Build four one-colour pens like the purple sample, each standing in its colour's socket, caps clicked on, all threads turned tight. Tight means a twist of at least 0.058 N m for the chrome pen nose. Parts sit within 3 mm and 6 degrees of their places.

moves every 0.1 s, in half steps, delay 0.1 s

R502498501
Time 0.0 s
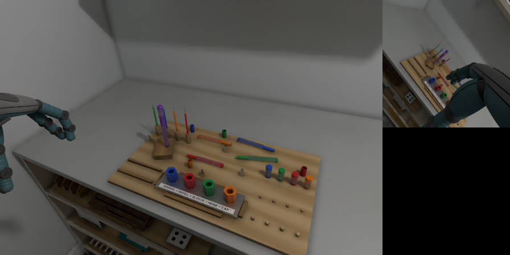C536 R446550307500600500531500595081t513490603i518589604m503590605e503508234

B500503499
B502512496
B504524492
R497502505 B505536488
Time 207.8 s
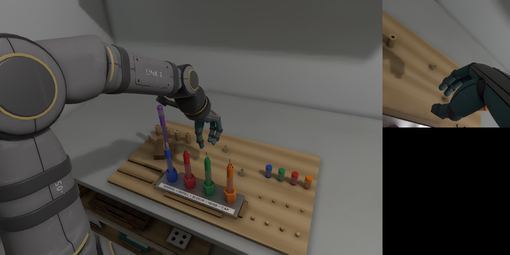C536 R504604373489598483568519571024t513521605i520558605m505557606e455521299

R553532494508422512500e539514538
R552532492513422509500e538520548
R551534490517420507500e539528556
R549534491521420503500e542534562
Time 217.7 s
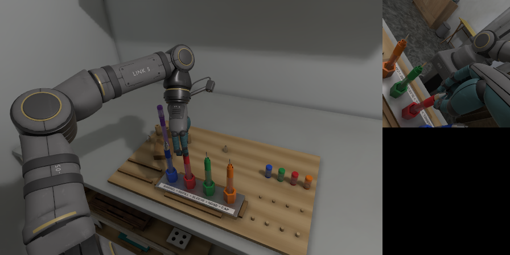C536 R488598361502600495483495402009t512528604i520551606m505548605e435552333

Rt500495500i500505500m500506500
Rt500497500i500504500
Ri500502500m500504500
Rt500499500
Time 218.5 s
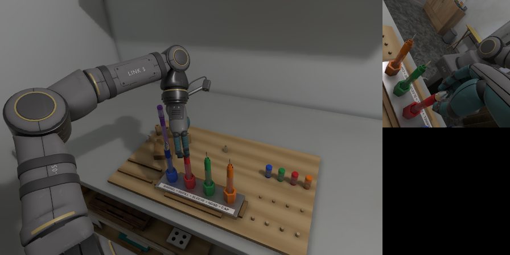C536 R489598361502600497510497401018t512524605i520555606m505554605e430549329

R502498495503378501500m501501500
R504498496503378501500e451442397
R503498496501376502500
R504498498499376503500
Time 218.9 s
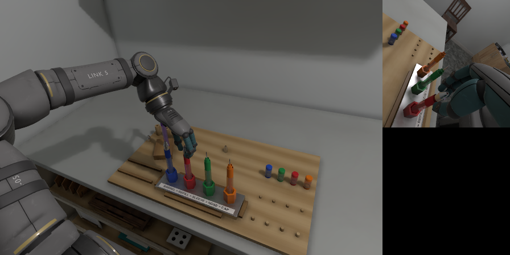C536 R489598360502600500571499430018t512524605i520555606m506555605e422542317

R504498498499376503500
R504500500501378502500
R504500500501378502500
R504500500500378500500
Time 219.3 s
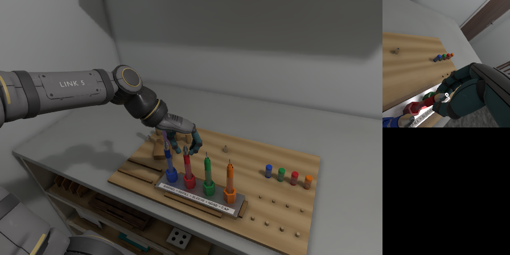C536 R489597360499600501599501513018t512524605i520555606m506555605e425527289

R503502501499380498500
R501502502501386497500
R503500501502394499500
R504500500502398499500
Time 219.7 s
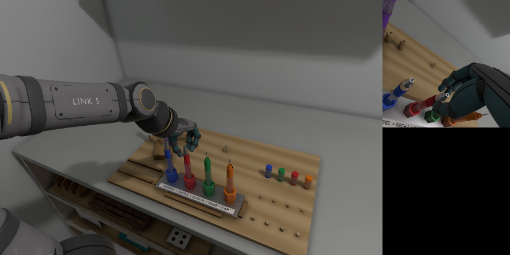C536 R489598360499600501563500578018t512524605i520555606m506555605e441521274

R504500500499398498500
R504502500499396498500
R503500501499390498500
R504500503502384499500
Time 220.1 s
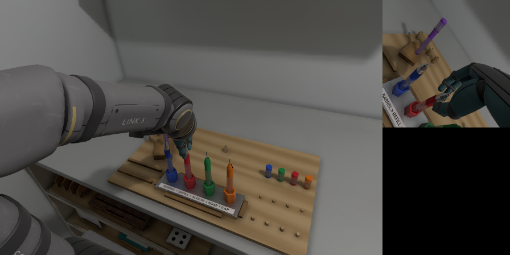C536 R489598360499600499510501599018t512524605i520555606m506555605e454519270

R504498503502380499500
R504498504502378499500
R504498503502378499500
R503500501503376501500
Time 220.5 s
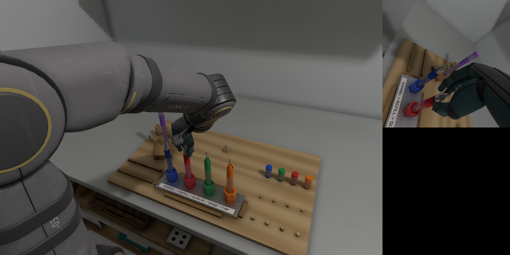C536 R489598360500600500437500578018t512524605i520555606m506555605e463518284

R500500500501376502500
R500500500500378500500
R500500500500378500500
R500500500500378500500
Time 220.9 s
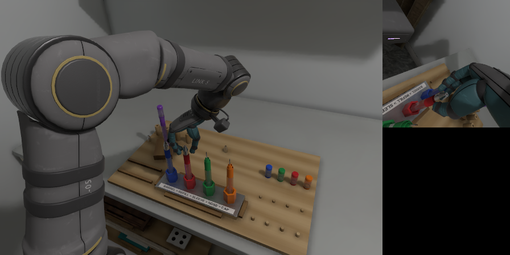C536 R489598360500600501400500499018t512524605i520555606m506555605e468525308

R500500500500378500500
R498500501500392500500
R500500500500432500500
R500500500500470500500
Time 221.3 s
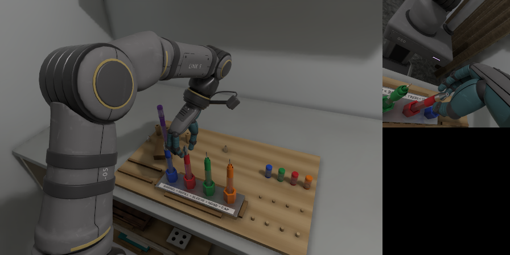C536 R489598361500600501421500439018t512524605i520555606m506555605e469529315

hold
hold
Rt500501500i500497499m500499500
Rt500505500i500493499m500495500
Ri500494500
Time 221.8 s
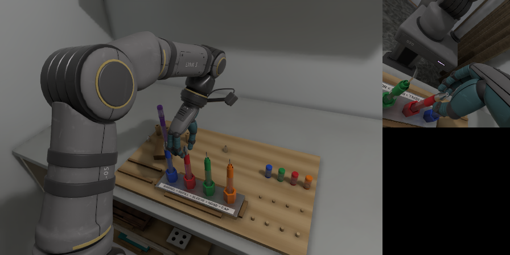C536 R489598361500600501425500434018t512524605i520555606m506555605e468529316

Rt500505500m500495500
Rt500505500i500495500m500495500
Rt501500500i500500499m500495500
Rm500495500
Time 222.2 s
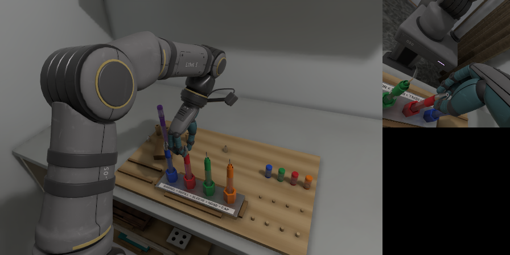C536 R489598360500600501425500434008t512528605i521549606m506549605e468529316

Rt501505498i499497499m499499499
Rt501511497i499495499m499499499
Rt500510497
R502498499500502500500t500509498i499495499m500498499
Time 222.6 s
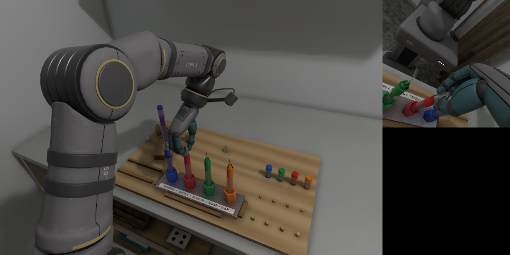C536 R489598361500600501425500434006t513529604i520549605m505548605e468529316

R502500499500532500500i499494498
R502500499500576500500t501508498m500497498
R502500499500608500500
R502498499500622500500t502509497
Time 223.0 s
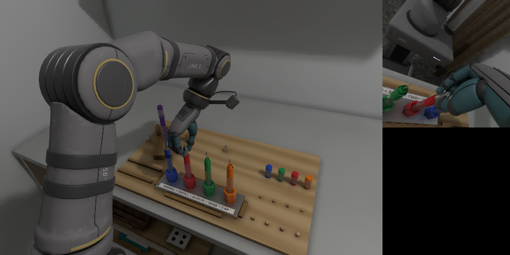C536 R489598360500600501409500459006t511530605i521548605m505548605e469527312

R502498499500624500500
R502498499501624502500t503510497i498494498
R502500499501622502500t503511497i498493498m500496499
R502500499500622500500
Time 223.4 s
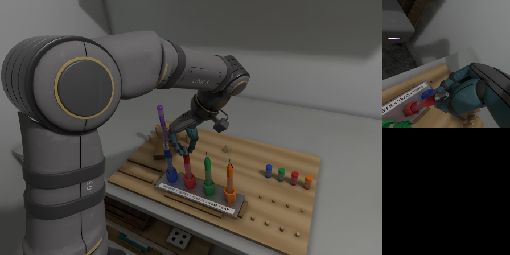C536 R489598360501600500404501528005t511530604i521548605m505548605e467522301

R502500499500624500500m500496498
R502500499500624500500t502511496
R502500499502618499500
R502500499502612499500
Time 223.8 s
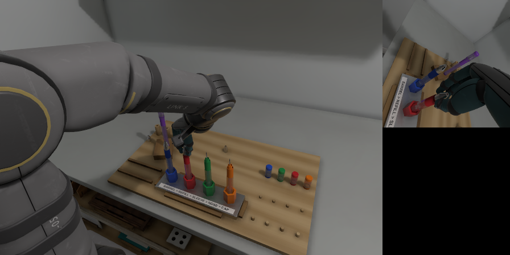C536 R489598360500600499463501593005t512530605i521548606m506547605e460518277

R503498501502608499500
R501498502500604500500
R501498502500602500500
R501500502500602500500
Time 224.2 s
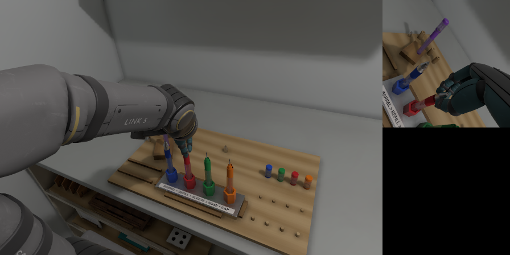C536 R489598360501600499523501597005t512530604i521549606m506548605e453519270

R501500502502606499500
R501500502502612499500
R501500502500618500500
R501502502500622500500e466516584
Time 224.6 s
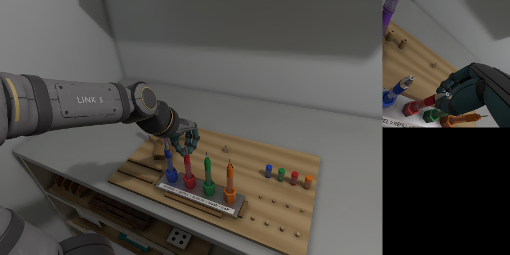C536 R489598360501600499585500553005t512530604i521549606m506548605e436522280

R501500502502624499500t503510497i498492497
R499500503502624499500e473530607
R498500501500624500500
R500504500501624502500
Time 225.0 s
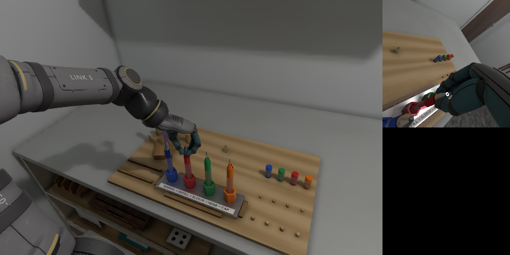C536 R489598360501600500597499476005t512530604i521548606m506548605e430527300

R500504500501624502500
R503504501499596503500
R503502501499552503500
Ri498492497m500497499
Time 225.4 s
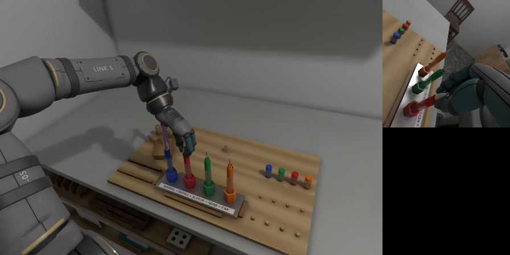C536 R489598360500600499558500418005t512530604i521548606m506547605e429537317

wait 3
Rt501505499i499496499m500499500
Rt500499500i500501500m500501500
hold
R502500499t500499500i500502500m500502500
